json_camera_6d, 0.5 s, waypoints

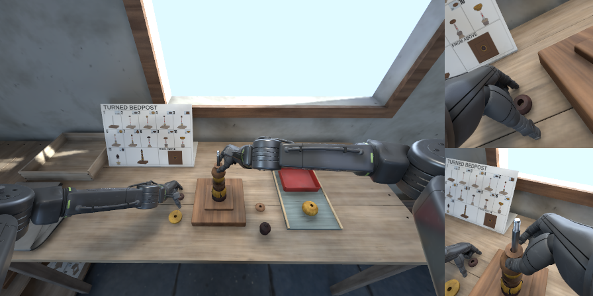R -10 56 569, -57 62 54, -4 -67 74, 14, tips 13 19 105, 13 54 105, 5 37 55, -8 33 49, -18 34 44. L -177 202 730, 31 68 66, 9 67 -73, 51, tips 12 5 105, 13 -80 106, 5 -37 62, -8 -34 56, -18 -33 50. Base. Head 0 42. Camera 1432, 0 -74 -67
{"right": {"position": [-0.010, 0.056, 0.569], "rotation": [-0.819, -0.404, -0.407, -0.035, -0.673, 0.739], "gripper": 0.014, "thumb": [0.013, 0.019, 0.105], "index": [0.013, 0.054, 0.105], "middle": [0.005, 0.037, 0.055], "ring": [-0.008, 0.033, 0.049], "little": [-0.018, 0.034, 0.044]}, "left": {"position": [-0.177, 0.202, 0.730], "rotation": [0.947, -0.285, -0.148, 0.087, 0.673, -0.735], "gripper": 0.051, "thumb": [0.012, 0.005, 0.105], "index": [0.013, -0.080, 0.106], "middle": [0.005, -0.037, 0.062], "ring": [-0.008, -0.034, 0.056], "little": [-0.018, -0.033, 0.050]}, "base": [0.000, 0.000, 0.000], "head": [0.001, 0.735]}

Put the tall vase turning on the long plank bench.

{"right": {"position": [-0.010, 0.052, 0.564], "rotation": [-0.819, -0.404, -0.408, -0.035, -0.673, 0.739], "gripper": 0.000, "thumb": [0.014, 0.036, 0.101], "index": [0.015, 0.038, 0.100], "middle": [0.005, 0.037, 0.054], "ring": [-0.008, 0.034, 0.048], "little": [-0.018, 0.034, 0.044]}, "left": {"position": [-0.177, 0.202, 0.730], "rotation": [0.947, -0.285, -0.148, 0.087, 0.673, -0.735], "gripper": 0.023, "thumb": [0.013, -0.014, 0.106], "index": [0.013, -0.065, 0.108], "middle": [0.005, -0.037, 0.058], "ring": [-0.008, -0.034, 0.052], "little": [-0.017, -0.033, 0.046]}, "base": [0.000, 0.000, 0.000], "head": [-0.002, 0.735]}
